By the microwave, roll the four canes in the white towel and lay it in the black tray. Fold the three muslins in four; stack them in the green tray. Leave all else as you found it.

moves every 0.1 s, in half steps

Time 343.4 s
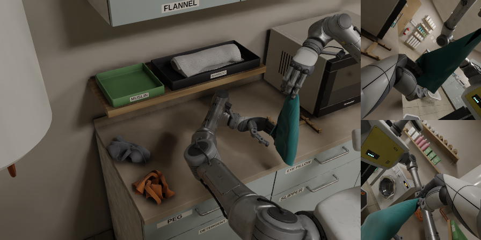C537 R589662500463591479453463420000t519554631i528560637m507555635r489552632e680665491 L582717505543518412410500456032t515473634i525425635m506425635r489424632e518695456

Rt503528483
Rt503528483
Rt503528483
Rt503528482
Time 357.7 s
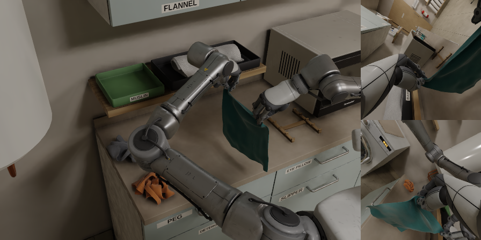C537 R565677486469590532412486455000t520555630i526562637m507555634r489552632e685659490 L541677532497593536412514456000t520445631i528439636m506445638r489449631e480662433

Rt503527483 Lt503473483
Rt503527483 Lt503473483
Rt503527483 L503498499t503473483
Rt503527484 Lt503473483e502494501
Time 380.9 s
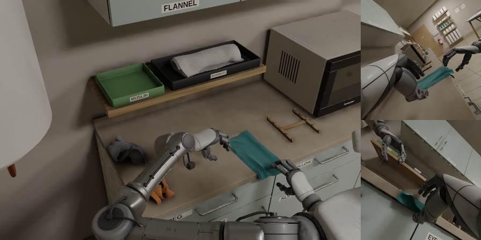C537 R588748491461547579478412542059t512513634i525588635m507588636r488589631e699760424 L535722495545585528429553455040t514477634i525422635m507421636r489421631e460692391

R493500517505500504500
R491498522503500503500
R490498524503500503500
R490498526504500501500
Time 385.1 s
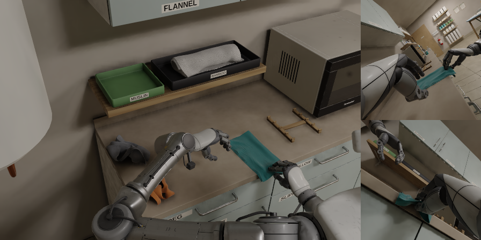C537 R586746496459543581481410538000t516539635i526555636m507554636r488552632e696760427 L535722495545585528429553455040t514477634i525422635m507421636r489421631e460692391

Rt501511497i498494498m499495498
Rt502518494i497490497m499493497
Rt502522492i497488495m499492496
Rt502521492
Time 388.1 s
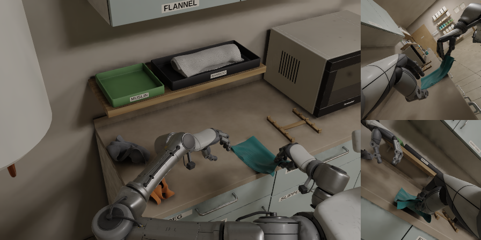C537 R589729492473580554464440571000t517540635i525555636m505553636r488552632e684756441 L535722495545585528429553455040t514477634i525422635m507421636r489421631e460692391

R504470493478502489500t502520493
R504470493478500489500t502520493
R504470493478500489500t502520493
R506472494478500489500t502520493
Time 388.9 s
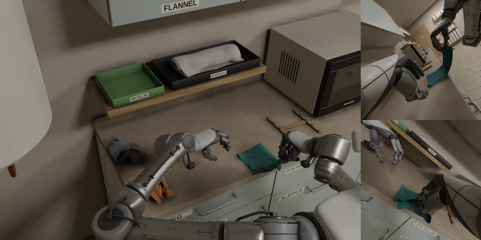C537 R590720488486595528456469585000t517540635i525555636m505553636r488552632e664747456 L535722495545585528429553455040t514477634i525422635m507421636r489421631e460692391

R494474494489498494500t502520493e515432572
R494478494491496495500t502520493e584362626
R509488499489502494500t502520493e611330626
R518498502489504496500t502520493e570390569
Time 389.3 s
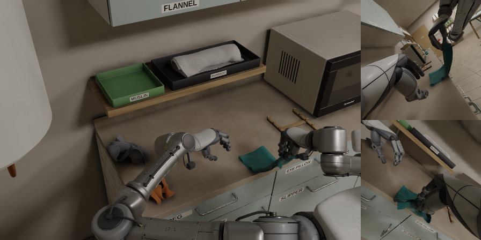C537 R590717488491597521456477587000t517540635i525555636m505553636r488552632e675724476 L535722495545585528429553455040t514477634i525422635m507421636r489421631e460692391

R511496497t502520493e525460521
Rt502520493
Rt502520493
R502500501498500499500t502520493
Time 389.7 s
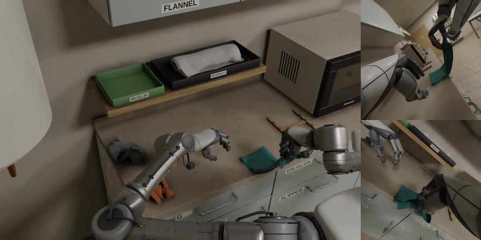C537 R591717487491598519456479587000t517540635i525555636m505553636r488552632e678719479 L535722495545585528429553455040t514477634i525422635m507421636r489421631e460692390

Rt502520493
R503498499t502520493
Rt502520493
Rt502520493
R503494499t502520493
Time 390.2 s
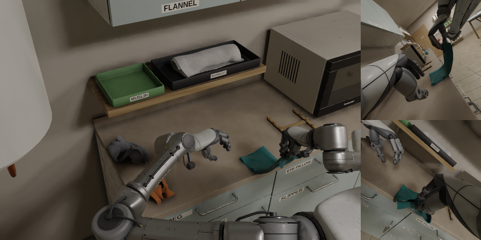C537 R591717487491598518456480587000t517540635i525555636m505553636r488552632e678719479 L535722495545585528429553455040t514477634i525422635m507421636r489421631e460692390

R502490501496498499500t502520493
R500486500494498498500t502520493e501480511
R500486500494498498500t502520493e504470514
R500488500493498496500t502520493e505466516
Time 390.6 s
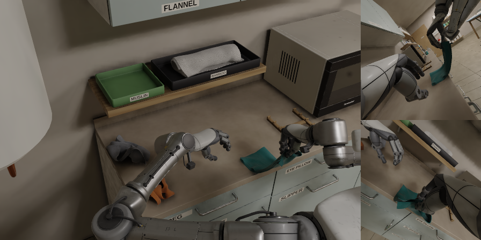C537 R590714488492599515454484587000t517540635i525555636m505553636r488552632e678715481 L535722495545585528429553455040t514477634i525422635m507421636r489421631e460692390

R500490500493498496500t502520493e503466516
R499494504492500498500t502520493e506472513
R498500508492500498500t502520493e507474511
R494502511491498495500t502520493e507474511
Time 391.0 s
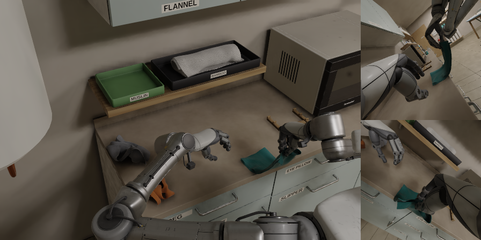C537 R589714489496600509453490588000t517540635i525555636m505553636r488552632e679709484 L535722495545585528429553455040t514477634i525422635m507421636r489421631e460692390

R493502515491498495500t502520493e505474510
R492502518490498497500t502520493e506474508
R492504518490500497500t502520493e508476509
R490504518493498496500t502520493e503472509
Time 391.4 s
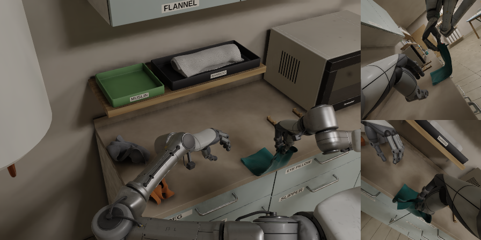C537 R587715492499600502452498588000t517540635i525555636m505553636r488552632e679703486 L535722495545585528429553455040t514477634i525422635m507421636r489421631e460692390

R490506518491498495500t502520493e503474509
R489506520491500495500t502520493e497474510
R491508520491500495500t502520493e499476508
R491508520491498495500t502520493e498474508
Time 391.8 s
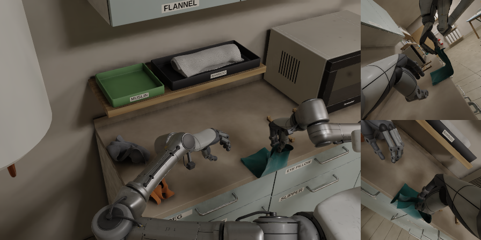C537 R585717497503600495451506587000t517540635i525555636m505553636r488552632e679698488 L535722495545585528429553455040t514477634i525422635m507421636r489421631e460692390

R489508520489498496500t502520493e494480506
R489510522489500496500t502520493e488488505
R489512522491500495500t502520493
R489514522491498495500t502520493
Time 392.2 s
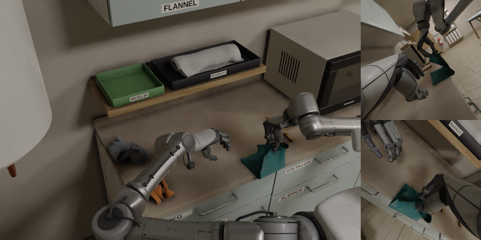C537 R582720501507599488451514586000t517540635i525555636m505553636r488552632e677694489 L535722495545585528429553455040t514477634i525422635m507421636r489421631e460692390

R489516522489498494500t502520493
R489518522489498494500t502520493
R488520524489500494500t502520493
R488522524489500494500t502520493
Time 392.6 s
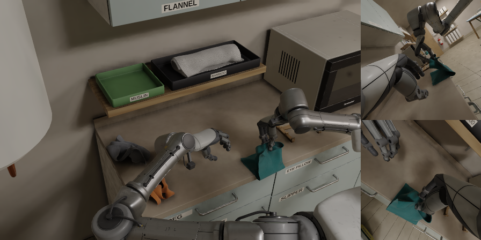C537 R580723505512597480451523584000t517540635i525555636m505553636r488552632e672694489 L535722495545585528429553455040t514477634i525422635m507421636r489421631e460692390

R489520520491500495500t502520493
R491516514493500496500t502520493
R498508508t502520493
Rt502520493
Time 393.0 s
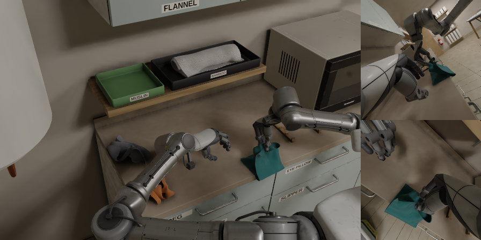C537 R578727508515596475452529583000t517540635i525555636m505553636r488552632e669694490 L535722495545585528429553455040t514477634i525422635m507421636r489421631e460692390

R503498499t502520493
Rt502520493
Rt502520493
R500500500498500499500t502520493
R499502502496500499500t502520493
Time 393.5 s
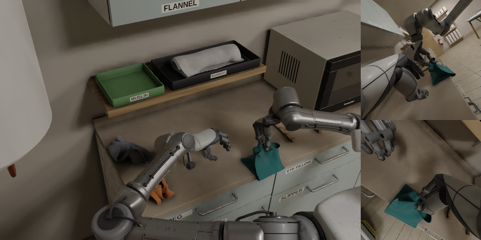C537 R578727509515596475452530583000t517540635i525555636m505553636r488552632e669694489 L535722495545585528429553455040t514477634i525422635m507421636r489421631e460692390

R498504506493500496500t502520493
R496508511489500494500t502520493
R493512515486500491500t502520493
R493514515484500491500t502520493
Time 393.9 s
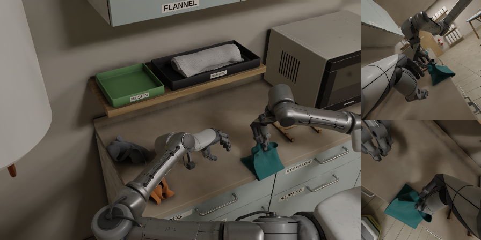C537 R577729510518593469453536581000t517540635i525555636m505553636r488552632e665693490 L535722495545585528429553455040t514477634i525422635m507421636r489421631e460692390

R493514515484500491500t502520493
R493514515484500491500t502520493
R494516513484500491500t502520493
R496516511486500491500t502520493
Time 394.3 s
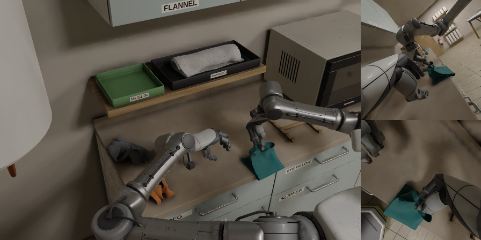C537 R575733513526586456457551574000t517540635i525555636m505553636r488552632e657692490 L535722495545585528429553455040t514477634i525422635m507421636r489421631e460692390

R497516510486500491500t502520493
R497516510484500491500t502520493
R495518509484500491500t502520493
R497518510486500491500t502520493
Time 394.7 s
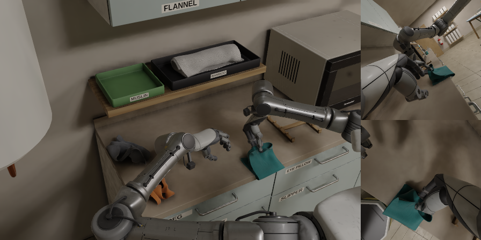C537 R574736515532578446461562568000t517540635i525555636m505553636r488552632e649691489 L535722495545585528429553455040t514477634i525422635m507421636r489421631e460692390

R498514506489500494500t502520493
R499508502491500495500t502520493
R502504501t502520493
R503500499498500499500t502520493
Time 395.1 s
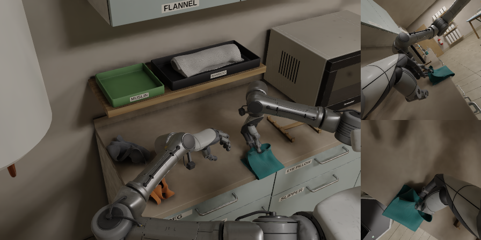C537 R573738516535573441463568563000t517540635i525555636m505553636r488552632e644690488 L535722495545585528429553455040t514477634i525422635m507421636r489421631e460692390

Rt502520493
Rt502520493
Rt502520493
Rt502518493i498490496m501494496
R503498499t501511496i499497498m501500498r500504500
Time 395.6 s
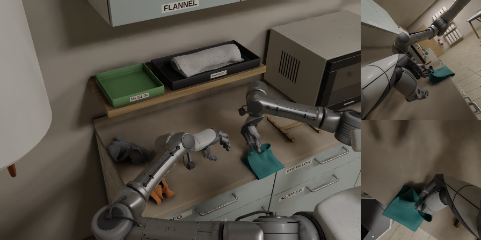C537 R573739516535573441463568563000t517540635i525555636m507553636r488552632e644690488 L535722495545585528429553455040t514477634i525422635m507421636r489421631e460692390

Rt500502499i500504500m501506499r500508500
Rt500499500i500507500m500508499r500508500
Rm500507499r500507500
Ri500504499
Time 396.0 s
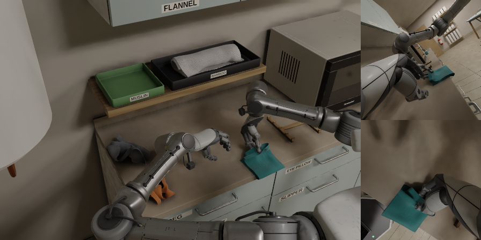C537 R573739517535573441463568563005t517540635i525561636m507562635r488561632e644690488 L535722495545585528429553455040t514477634i525422635m507421636r489421631e460692390

Ri500501500m500501500
hold
R500496500t500497500i500502501m500502501r500503500
Ri500502500
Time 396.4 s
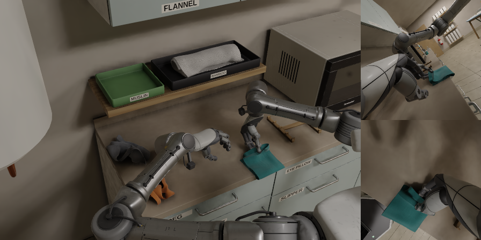C537 R573738517535573441463568563007t517539635i525562636m507562635r488563632e644690488 L535722495545585528429553455040t514477634i525422635m507421636r489421631e460692390

R499494502
R501494503t499496500i500504500m500503500r500503500
R501492504t500498500i500502500m500502500r500502500
R501492504t499495500i500505500m500505500r500505500
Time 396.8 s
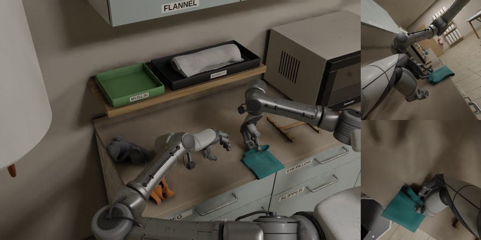C537 R573737518535573441463568563015t516535635i525566636m507566636r488567632e643689488 L535722495545585528429553455040t514477634i525422635m507421636r489421631e460692390

R499492504t500499500i500501500m500501500r500501500
R499494502t499496500i500504500m500504500r500504500
R499494502t500499500i500501500m500501500r500501500
R501494503t499495500i500504500m500505500r500505500
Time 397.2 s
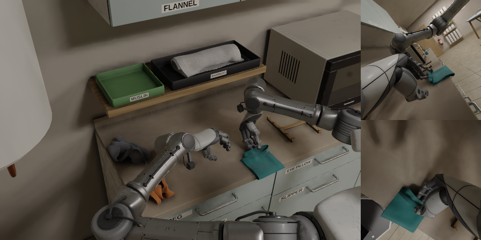C537 R572736519535573441463568563021t515532635i525569636m507569636r488570632e641688488 L535722495545585528429553455040t514477634i525422635m507421636r489421631e460692390

R501494503t500499500i500501500m500501500r500501500
R501494503t499496500i500504500m500504500r500504500
R499494502t500499500i500501500m500501500r500501500
R500494500t499496500i500504500m500504500r500504500
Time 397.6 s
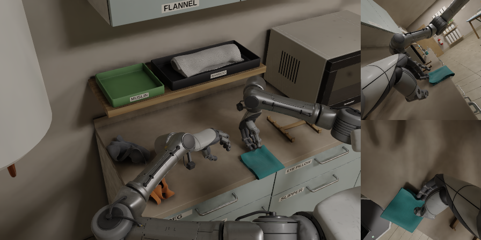C537 R571736520535573441463568563028t515529635i525572636m507573636r488573632e640687487 L535722495545585528429553455040t514477634i525422635m507421636r489421631e460692390

Rt499496500i500504500m500504500r500504500
R503496499
hold
hold
hold
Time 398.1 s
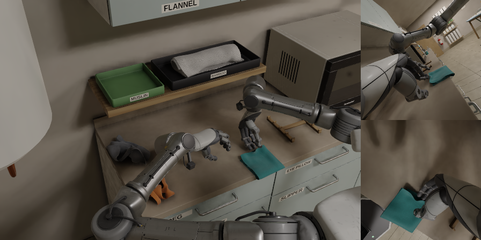C537 R571735520535573441463568563035t514525635i525576636m507577636r488577632e640687487 L535722495545585528429553455040t514477634i525422635m507421636r489421631e460692390

R504494501502498501500i500501500
R502488507i500500499
R500480513503496503500t500499500i500501500m500501500r500501500
R499474516505496504500i499500500m499500500r501500500
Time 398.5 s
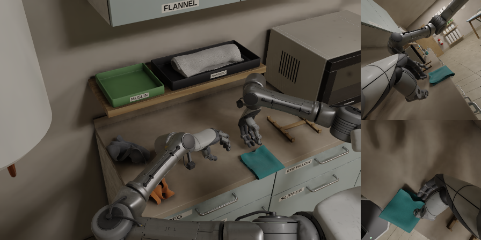C537 R571733522535574443461567563036t514525635i525577635m507577636r488578632e639685487 L535722495545585528429553455040t514477634i525422635m507421636r489421631e460692390

R498470520507494504500i500501500m500501499r500501500
R496466524507494504500m500501500
R497468522505494504500t500499500i500501500
R498472520505496504500
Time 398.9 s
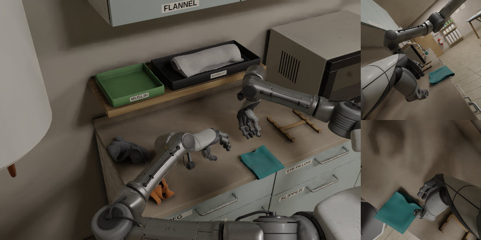C537 R570727528535577447457563564038t514524635i525578635m507578636r488578632e636681487 L535722495545585528429553455040t514477634i525422635m507421636r489421631e460692390

R500478515506496502500m500501500r500501500
R501484509504496501500i500501500
R501490503
hold
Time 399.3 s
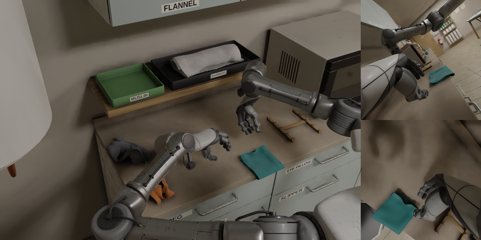C537 R569724530535579450455562565039t514524635i525579635m507579636r488579632e635678487 L535722495545585528429553455040t514477634i525422635m507421636r489421631e460692390

hold
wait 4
R506498496
hold
hold
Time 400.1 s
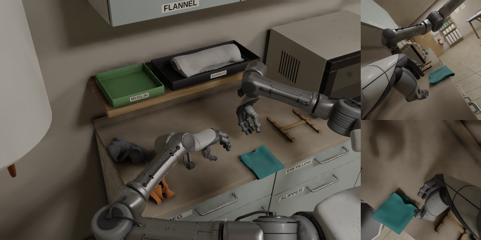C537 R569724530536579450455562565039t514524635i525579635m507579636r488579632e635678487 L535722495545585528429553455040t514477634i525422635m507421636r489421631e460692390

hold
L505498497i500499500r500499500
R505498497502498501500t500499500 L509498499t500501500m500499500
R508496496503496503500 L513498498502496501500i500499500r500499500
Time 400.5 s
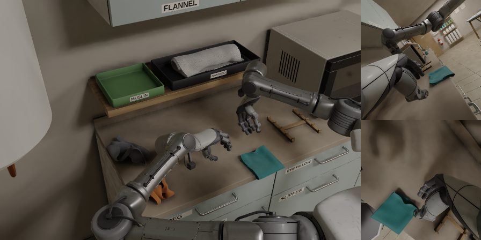C537 R570724530536579451454561565040t514523635i525579635m507579636r488579632e636678487 L536722495545584528429554455040t514477634i525421635m507421636r489420631e460692391

R511496497505494504500 L520498498502494501500i500499500r500499500
R513494498506492506500 L527498496502492501500t500501500m500499500r500499500
R514494496506488506500 L529498495501490498500t500501500i500499500r500499500
R516496497506486506500 L533500494501490498500t500502500i500499500m500499500r500499500e498482506
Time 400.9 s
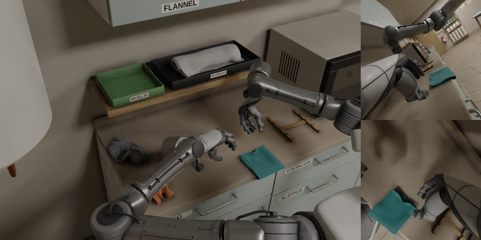C537 R572724530536583457447556564040t514523635i525579635m507579636r488579632e641680489 L540722494544584532432554450042t514478634i525420635m507420636r489419631e460689390

R518494495508486507500 L535500495503488499500r500499500
R522494497510484509500e541504509 L537500495503486497500i500499500m500499500r500499500
R522494497511484512500 L540498492503488497500t500501500r500499500
R524492497511482512500 L545498491503488497500t500501500i500498500m500498500r500498500
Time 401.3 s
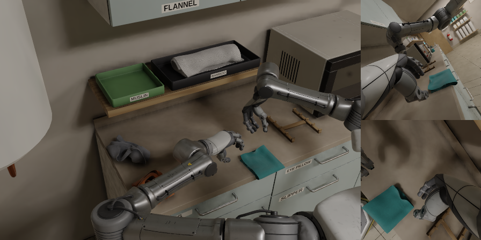C537 R575723530535587466438549562040t514523635i525579635m507579636r488579632e651681491 L547722494542583536437556446045t514480634i525419636m507419636r489418631e460688391

R525492495511480512500t500499500i500501500m500501500r500501500 L542498493505486497500i500499500r500499500
R527494496510478514500 L540500494505484497500t500502500i500499500r500499500
R528492497510478514500 L538500493505482497500i500499500r500499500
R530492497510478516500 L536500493505484497500m500499500
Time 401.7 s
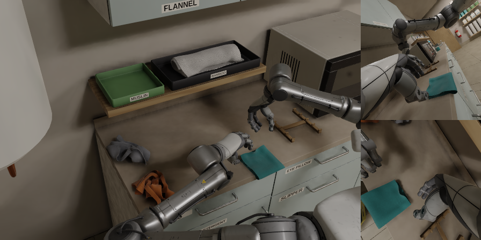C537 R580722530531593478425538555042t514522635i525580635m507580636r488580632e662684491 L555722493540581542444558441048t513481634i525418636m507417636r489417631e466710390

R530492497511476518500 L532500493505484497500r500499500
R532494498511476518500 L530500493503484497500t500501500i500499500r500499500
R534492498509476518500 L528502492503482497500m500499500r500499500
R534492498507474519500 L528504492505482497500t500501500i500499500r500499500
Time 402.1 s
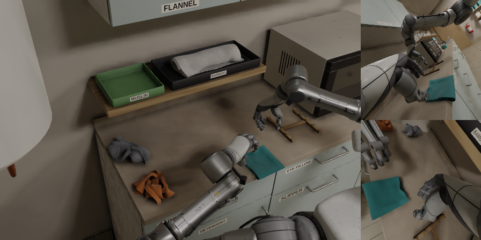C537 R586721531520598492411521541042t514522635i525580635m507580636r488580632e675688490 L561722492535579550454561436050t513482634i525416635m507416636r489416631e475727390

R532492498507474519500 L530504491508480496500t500501500i500499500r500499500
R534494498507474519500 L531506489508478496500
R534494498506474521500 L531508489507478498500t500501500i500499500m500499500r500499500
R534492500505476523500 L531510489507476498500
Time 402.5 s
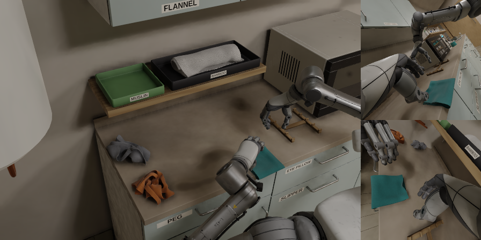C537 R592720531508600498404508525042t514522635i525580635m507580636r488580632e686693488 L566724491530576558464565433051t513483634i525416635m507416636r489415631e490744388

R532494500503476522500t500499500r500501500 L531512489507474498500t500501500i500499500r500499500
R532494500502476520500 L531514487508474496500t500501500
R532494500502476520500 L531514487509474497500t500501500i500499500m500499500r500499500
R529494501502476520500 L531514487509474499500t500501500
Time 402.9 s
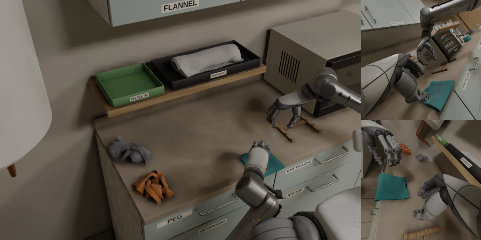C537 R598719531491600501401491506042t514521635i525580635m507580636r488581632e695696484 L572727489519571567481570431053t513484634i525415635m507414636r489414631e511759384

R527494500500478519500i500501500m500501500 L531516487509472499500t500501500i500499500r500499500e607548469
R527494500499478516500 L529516488511472499500e604538464
R525496500499478516500 L526516490511472499500t500501500i500499500m500499500r500499500e589528464
R523496499497480516500 L526516490511472499500e570518470
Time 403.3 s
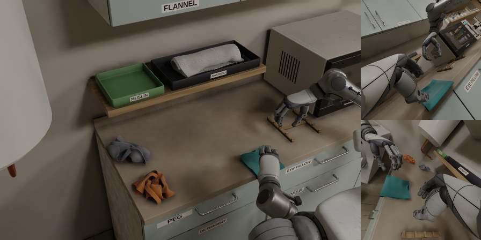C537 R603718532478598498403478490043t514521635i525581635m507581636r488581632e699699482 L578730487505566575495575434055t513485634i525414635m507414636r488413631e532768377

R521496500497482516500 L525518489511474499500t500501500i500499500r500499500e553512477
R519494500498484514500 L524518491512474502500e541508484
R516496501498484512500 L521518492512476502500t500501500i500499500m500499500r500499500e532504493
R515496500497486510500 L521518492512476502500e520502502
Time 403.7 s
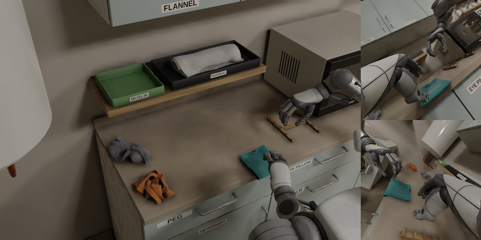C537 R607717532469595494408468479043t514521635i525581635m507581636r488581632e700701481 L583734486490560579506580440056t513485634i525413635m507413636r488412631e542770373

R513496500498488508500 L519516493510478501500t500501500i500499500r500499500e508500513
R511496499498490506500 L516514495512478502500t500501500e501498523
R507498498498492506500t500499500r500501500 L514516496512480502500t500501500i500499500m500499500r500499500e498496527
R505498497 L511516497512482502500t500501500e504498520
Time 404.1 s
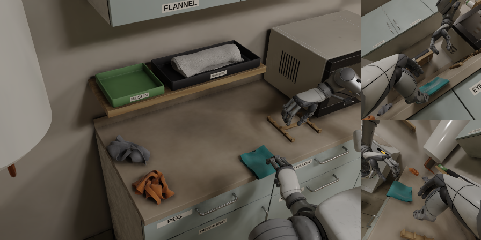C537 R609717532465593490411463474044t514521635i525581635m507581636r488581632e699702481 L586737485477553582514585449058t513486634i525412635m507412636r488411631e543770376

R503496499499498502500 L511514499511484504500
L508516501511486504500
L506516502513486504500t500499500m500501500r500501500
L506518502515486505500i500501500
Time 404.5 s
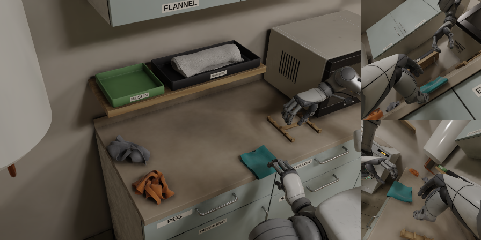C537 R610717532464593489411463473044t514521635i525581635m507581636r488582632e699702481 L587740486466544583516590459058t513486634i525412635m507412636r488411631e546770378

L505520504515488507500
L505518504515488507500
L503518505515488507500r500501500
L503516505515490507500t500499500
